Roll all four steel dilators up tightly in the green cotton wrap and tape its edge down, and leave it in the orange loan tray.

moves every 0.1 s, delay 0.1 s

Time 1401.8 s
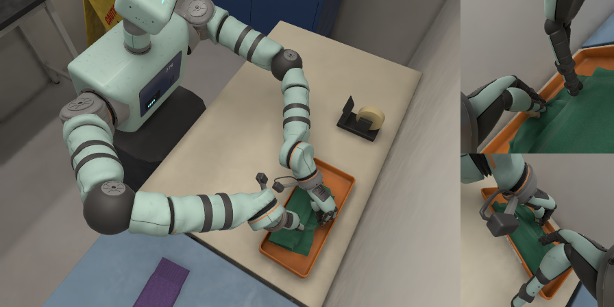C558 R533705327479594528595526485081t510476597i518594602m504597604e451633306 L564714330510596474427525564000t513466606i518455606m502462606e541670431

L505498499
hold
L500498501
hold
hold
R496501504
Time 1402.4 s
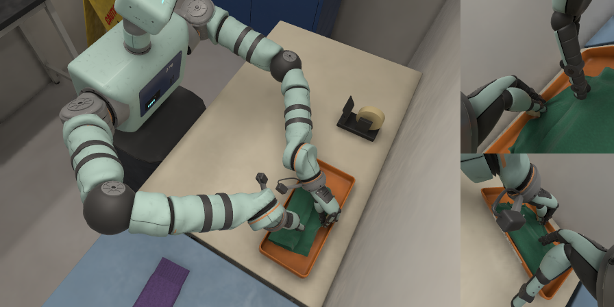C558 R533705327479594528595526485081t510476597i518594602m504597604e451633306 L566714329510596474427525564000t513466606i518455606m502462606e540670430

R493503507 L499497501
R493503506 L497494503
R495504504 L494490505500501500500
R497504503 L493488507501502501500e504492504
R498504503 L493489507501502502500e504491504
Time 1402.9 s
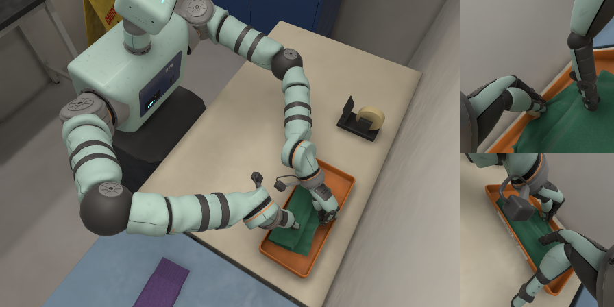C558 R530708329479594528595526485081t510476597i518594602m504597604e449633306 L564711330510596474428525565000t513466606i518455606m502462606e541669431

L492490507501502502500
L491490507501503502500
L490492507501503502500
L490493507501503503500
L490495507502503503500
